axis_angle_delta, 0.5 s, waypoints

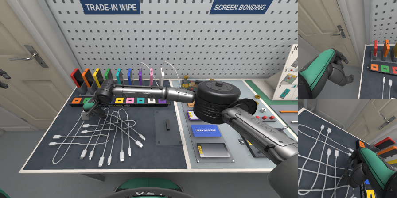R 406 249 37, -1 2 -100, 32 95 1, 9, tips 18 30 106, 18 64 108, 6 43 74, -10 40 66, -22 39 60. L 415 498 254, 17 -23 -96, -82 -58 0, 26, tips 15 -19 124, 15 -76 125, 6 -44 75, -10 -40 66, -21 -39 60. Base. Head 0 43. Camera 118 0 488, 67 0 -74, 0 -100 0

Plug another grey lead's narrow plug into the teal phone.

right position: 0.0 0.0 -3.8; rotation: 0.44 -0.88 -0.16 0.2; gripper: 0.8; thumb: 0.0 0.0 0.0; index: 0.0 0.0 -0.1; middle: 0.0 0.1 -0.1; ring: 0.0 0.0 0.0; little: 0.1 0.0 0.0
left position: 0.0 0.0 0.1; rotation: -0.26 0.11 -0.96 0.4; gripper: 2.6; thumb: 0.0 0.0 0.0; index: 0.0 0.0 0.0; middle: 0.0 0.0 0.0; ring: 0.0 0.0 0.0; little: 0.0 0.0 0.0
base: 0.0 0.0 0.0
